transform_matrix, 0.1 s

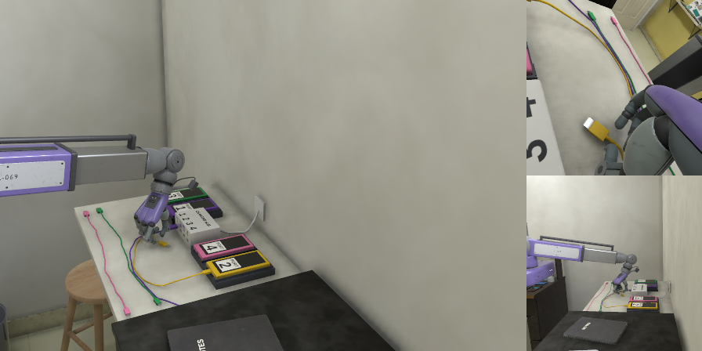R 604 140 11, 8 6 -99, -80 -59 -10, 8, tips 17 28 104, 18 67 106, 7 36 86, -9 32 79, -18 32 70. Base. Camera 263 -1152 781, 42 82 -39, 89 -45 3
matrix: 0.592 -0.802 0.085 0.604 -0.806 -0.589 0.059 0.140 0.003 -0.103 -0.995 0.011; gripper: 0.008; thumb: 0.017 0.028 0.104; index: 0.018 0.067 0.106; middle: 0.007 0.036 0.086; ring: -0.009 0.032 0.079; little: -0.018 0.032 0.070
base: 0.000 0.000 0.000

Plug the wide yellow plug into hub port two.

matrix: 0.570 -0.817 0.090 0.604 -0.822 -0.567 0.059 0.140 0.003 -0.107 -0.994 0.011; index: 0.017 0.067 0.105; middle: 0.006 0.036 0.086; ring: -0.009 0.031 0.078
